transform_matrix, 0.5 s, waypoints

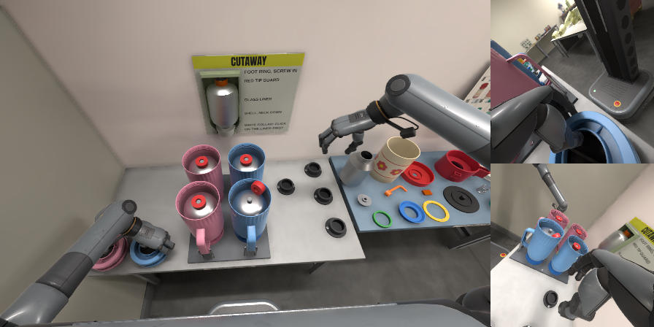R 544 -312 379, 0 0 -100, 20 98 0, 52, tips 17 12 124, 27 82 125, 6 81 124, -13 40 67. L 365 297 64, 0 0 -100, 26 97 0, 30, tips 17 -23 124, 26 -70 125, 6 -70 125, -13 -40 64. Base. Camera 125 -4 869, 61 -3 -79, -5 -100 0
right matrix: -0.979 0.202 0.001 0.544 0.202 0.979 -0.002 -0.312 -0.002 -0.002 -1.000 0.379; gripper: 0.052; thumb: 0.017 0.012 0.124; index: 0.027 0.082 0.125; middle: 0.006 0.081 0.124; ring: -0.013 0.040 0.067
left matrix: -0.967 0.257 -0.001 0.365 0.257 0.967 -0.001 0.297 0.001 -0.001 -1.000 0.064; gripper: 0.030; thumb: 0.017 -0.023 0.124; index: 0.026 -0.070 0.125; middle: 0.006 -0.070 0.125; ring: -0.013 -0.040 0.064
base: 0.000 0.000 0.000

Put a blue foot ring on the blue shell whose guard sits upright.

right matrix: -0.979 0.202 0.002 0.544 0.202 0.979 -0.002 -0.312 -0.002 -0.002 -1.000 0.379; gripper: 0.053; thumb: 0.017 0.013 0.124
left matrix: -0.992 0.124 -0.007 0.365 0.124 0.992 -0.002 0.297 0.006 -0.003 -1.000 0.154; gripper: 0.015; thumb: 0.019 -0.045 0.118; index: 0.025 -0.057 0.122; middle: 0.006 -0.059 0.121; ring: -0.013 -0.040 0.060
